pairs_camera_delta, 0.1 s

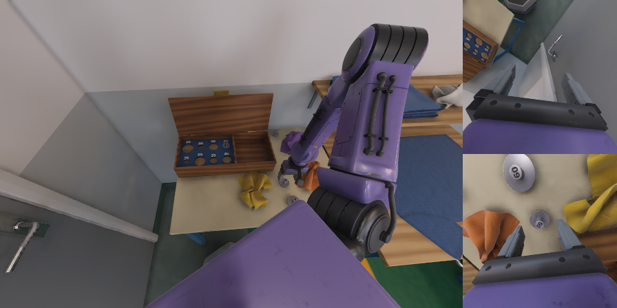R 268 113 744, 0 59 81, -100 3 -3, 66. L -519 -12 160, 0 58 81, -85 42 -30, 94. Base. Head -31 54. Camera 739, 0 -58 -81

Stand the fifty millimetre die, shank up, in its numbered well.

R: position x=+1 y=+18 z=+24 rotation rx=+0.2 ry=-0.1 rz=+0.0 | L: position x=+0 y=+0 z=+0 | base forward=+0 left=+0 turn_left=+0.0
